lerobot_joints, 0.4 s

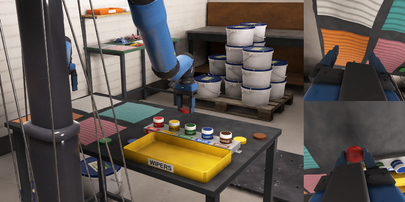R joints -19 33 56 0 -88 18, 598 -40 934, 1 0 -100, 0 -100 0, 52. L joints 45 21 87 0 -108 -45, 419 550 997, 0 0 -100, 0 -100 0, 94. Torso joints 821. Base. Camera -801 -908 1485, 76 58 -30, 60 -80 -3
{"right_j1.pos": -18.7, "right_j2.pos": 33.1, "right_j3.pos": 55.6, "right_j4.pos": 0.0, "right_j5.pos": -88.4, "right_j6.pos": 18.5, "right_grip.pos": 55, "left_j1.pos": 44.6, "left_j2.pos": 20.8, "left_j3.pos": 87.0, "left_j4.pos": 0.0, "left_j5.pos": -107.8, "left_j6.pos": -44.6, "left_grip.pos": 100, "t1.pos": 820.9, "forward.pos": 0.0, "left.pos": 0.0, "turn_left.pos": 0.0}

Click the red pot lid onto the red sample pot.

{"right_j1.pos": -23.1, "right_j2.pos": 25.8, "right_j3.pos": 72.7, "right_j4.pos": 0.0, "right_j5.pos": -98.5, "right_j6.pos": 22.8, "right_grip.pos": 45, "left_j1.pos": 44.6, "left_j2.pos": 20.7, "left_j3.pos": 87.1, "left_j4.pos": 0.0, "left_j5.pos": -107.8, "left_j6.pos": -44.6, "left_grip.pos": 100, "t1.pos": 820.8, "forward.pos": 0.0, "left.pos": 0.0, "turn_left.pos": 0.0}
